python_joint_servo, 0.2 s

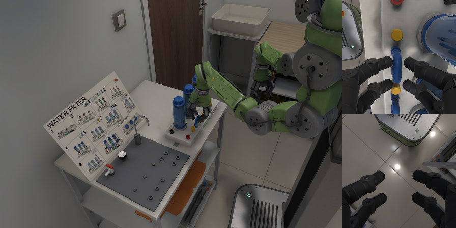R joints 63 -38 74 44 139 116 44, 188 -426 -4, -15 22 -96, 83 56 0, 38, tips 18 -27 147, 18 27 146, -18 27 147, -18 -27 147. L joints -34 -5 45 63 38 -119 -115, 462 -50 87, 11 -2 -99, 98 -16 11, 14, tips 18 14 145, 18 -16 146, -18 -16 145, -18 13 145. Torso joints 811. Base. Camera 225 837 912, 29 -69 -66, -94 -34 -5
right.servo_j([1.096, -0.670, 1.293, 0.766, 2.430, 2.026, 0.773])
right.gripper.move(0.038)
right.move_thumb(0.018, -0.027, 0.147)
right.move_index(0.018, 0.027, 0.146)
right.move_middle(-0.018, 0.027, 0.147)
right.move_ring(-0.018, -0.027, 0.147)
left.servo_j([-0.599, -0.090, 0.793, 1.092, 0.662, -2.082, -2.010])
left.gripper.move(0.014)
left.move_thumb(0.018, 0.014, 0.145)
left.move_index(0.018, -0.016, 0.146)
left.move_middle(-0.018, -0.016, 0.145)
left.move_ring(-0.018, 0.013, 0.145)
torso.move(0.811)
base.move(0.000, 0.000, 0.000)

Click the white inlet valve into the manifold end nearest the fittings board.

right.servo_j([1.097, -0.673, 1.294, 0.768, 2.430, 2.026, 0.772])
right.move_index(0.018, 0.027, 0.147)
left.servo_j([-0.585, -0.141, 0.865, 1.111, 0.716, -2.149, -1.895])
left.gripper.move(0.017)
left.move_thumb(0.018, 0.016, 0.145)
left.move_index(0.018, -0.017, 0.145)
left.move_middle(-0.018, -0.017, 0.145)
left.move_ring(-0.018, 0.017, 0.146)
